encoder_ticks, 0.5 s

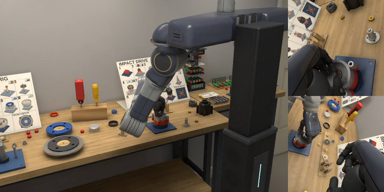R joints 69 92 -89 98 114 -60 -39, 460 -229 275, 0 0 -100, 48 88 0, 15, tips 17 25 106, 17 68 108, 6 44 74, -10 40 66, -21 39 60. L joints 26 30 -68 89 40 -67 -17, 437 -22 63, -5 2 -100, -50 87 4, 2, tips 18 -34 106, 19 -58 105, 6 -43 74, -10 -40 66, -22 -39 59. Torso joints 670. Base. Camera -751 888 743, 77 -53 -36, -57 -82 -2
2838,3095,1033,3165,3347,1363,1609,15,17,25,106,17,68,108,6,44,74,-10,40,66,-21,39,60,2348,2386,1274,3058,2498,1286,1853,2,18,-34,106,19,-58,105,6,-43,74,-10,-40,66,-22,-39,59,670,0,0,2048

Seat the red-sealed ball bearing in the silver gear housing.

2839,3096,1035,3167,3348,1362,1610,15,17,25,106,17,68,108,6,44,75,-10,40,66,-21,39,60,2336,2399,1279,3063,2498,1262,1871,6,17,-33,106,17,-66,111,6,-43,75,-10,-41,66,-21,-39,60,670,0,0,2048
